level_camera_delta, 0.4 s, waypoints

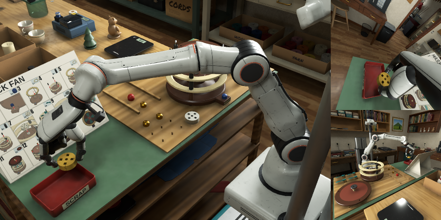R -321 758 727, 1 100 2, -95 2 -32, 31, tips 22 31 177, 21 102 178, 9 64 89, -15 60 80, -31 59 72. Base. Camera 883, -2 62 78, 100 3 0

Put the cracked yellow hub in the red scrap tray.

R486511484498496502485t500509498i501489498m500500500r500500500l501500500 B500500500
